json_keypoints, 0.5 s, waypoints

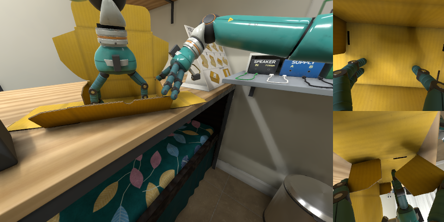R 558 -26 888, -11 70 -71, -99 -13 2, 126, tips 0 -89 138, 12 110 121, -12 103 128. L 519 75 860, 17 6 -98, 24 -97 -1, 103, tips 0 61 144, 12 -56 147, -12 -62 145. Base. Head -7 25. Camera 190 -12 980, 90 -11 -42, -12 -99 0
{"right": {"points": [570.7, -110.0, 972.7, 630.0, -16.6, 886.1, 485.3, -36.2, 889.1], "thumb": [0.0, -88.7, 137.5], "index": [11.5, 110.2, 121.2], "middle": [-11.5, 103.3, 128.3]}, "left": {"points": [497.9, 67.8, 977.9, 533.6, 15.0, 859.1, 503.9, 134.2, 860.7], "thumb": [0.0, 61.0, 144.4], "index": [11.5, -55.8, 146.8], "middle": [-11.5, -62.0, 144.9]}, "base": [0.0, 0.0, 0.000], "head": [-0.122, 0.435]}

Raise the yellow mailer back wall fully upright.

{"right": {"points": [572.9, -105.3, 969.3, 632.3, -10.3, 884.6, 487.9, -32.8, 884.2], "thumb": [0.0, -76.4, 144.7], "index": [11.5, 93.6, 136.8], "middle": [-11.5, 103.2, 128.4]}, "left": {"points": [500.2, 69.3, 963.0, 533.4, 27.5, 842.8, 506.2, 131.7, 847.4], "thumb": [0.0, 57.5, 145.5], "index": [11.5, -56.2, 146.7], "middle": [-11.5, -56.5, 146.7]}, "head": [-0.124, 0.434]}
